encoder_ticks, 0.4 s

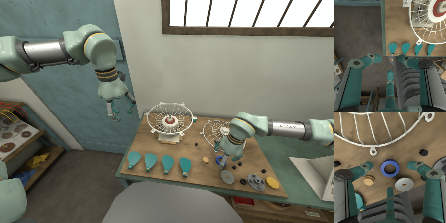R joints 93 48 -109 119 -122 88 15, 423 -229 59, -1 0 -100, -86 -50 0, 85, tips 0 -51 146, 44 25 147, -44 25 147. L joints 123 49 -103 113 -104 113 -34, 424 240 299, 1 0 -100, 52 -86 1, 42, tips 0 29 146, 25 -15 146, -26 -14 146. Torso joints 350. Base. Camera 110 11 595, 76 10 -64, 13 -99 0
3104,2598,804,3398,655,3048,2218,85,0,-51,146,44,25,147,-44,25,147,3445,2606,876,3335,870,3334,1663,42,0,29,146,25,-15,146,-26,-14,146,350,0,0,2048

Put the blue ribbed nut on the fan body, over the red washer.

3068,2589,793,3382,622,3021,2230,56,0,-35,146,30,17,147,-30,18,147,3445,2606,876,3335,870,3335,1663,43,0,29,146,26,-15,147,-25,-14,147,350,0,0,2048
